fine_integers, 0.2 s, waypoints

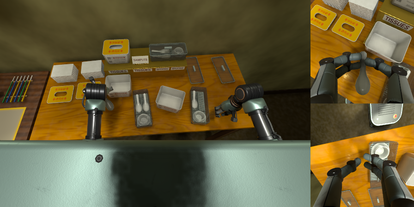R 364 -359 146, -1 0 -100, 8 100 0, 5, tips 0 -11 145, 12 11 147, -12 11 147. L 476 299 176, 45 28 -85, 49 -87 -3, 5, tips 0 13 129, 12 -9 130, -12 -9 131. Base. Head 0 65. Camera 112 3 834, 42 0 -91, 0 -100 0
36410,-35908,14644,-1297,-31321,5,512,0,-1140,14539,1151,1068,14699,-1152,1095,14662,47603,29911,17551,-27752,-7226,-7858,520,0,1319,12919,1152,-876,13026,-1151,-947,13055,0,0,0,1,11403

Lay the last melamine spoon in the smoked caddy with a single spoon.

36428,-35844,14648,-1297,-31316,-20,482,0,-1147,14536,1152,1078,14695,-1152,1105,14658,47634,29964,17531,-27755,-7229,-7848,220,0,1147,12884,1152,-821,12945,-1152,-832,13004,381,-1921,-440,-4,11403
